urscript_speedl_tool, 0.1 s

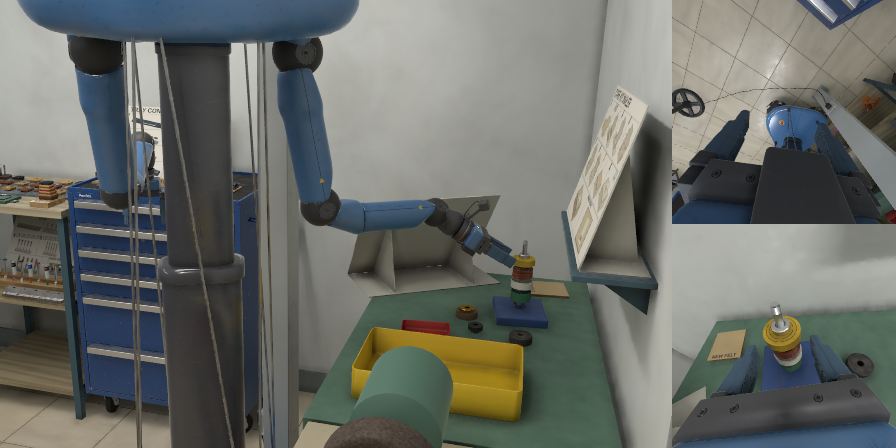R 455 581 1737, 86 50 -8, -9 0 -100, 71. L -554 569 1999, 0 100 0, 99 0 13, 94. Base. Camera 1568, 0 28 96, 100 -2 0

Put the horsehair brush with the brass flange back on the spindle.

speedl(in_tool([-0.211, 0.023, -0.073, -0.09, -0.03, 0.04]), a=5) # right
rq_move(46) # right
speedl(in_tool([0.000, 0.000, 0.000, 0.00, 0.00, 0.00]), a=5) # left
rq_move(0) # left
set_base([0.000, 0.000, 0.00])
